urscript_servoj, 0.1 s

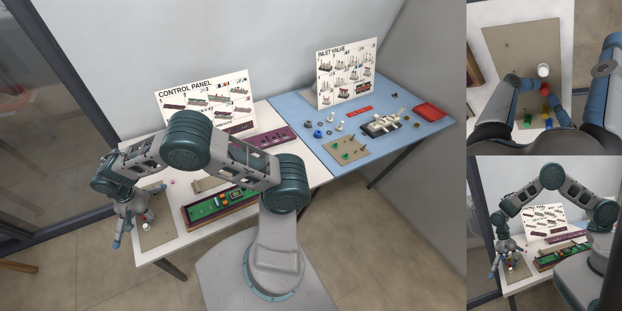R joints 32 -97 49 82 0 49 24, 399 328 33, 0 0 -100, 76 65 0, 26, tips 0 -22 157, 124 0 138, 0 22 157, -124 0 139. Torso joints 597. Base. Head -23 52. Camera 9 134 762, 56 -24 -79, -39 -92 0
servoj([0.5604, -1.6854, 0.8551, 1.4261, -0.0013, 0.8628, 0.4232])
rq_move(214)
set_thumb([0.000, -0.022, 0.157])
set_index([0.124, 0.000, 0.138])
set_middle([0.000, 0.022, 0.157])
set_ring([-0.124, 0.000, 0.139])
set_torso([0.597])
set_base([0.000, 0.000, 0.0000])
set_head([-0.3968, 0.9152])

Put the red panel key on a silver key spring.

rq_move(229)
set_thumb([0.000, -0.017, 0.157])
set_middle([0.000, 0.018, 0.157])
set_ring([-0.124, 0.000, 0.138])
set_base([0.000, 0.000, 0.0001])
set_head([-0.3947, 0.9152])
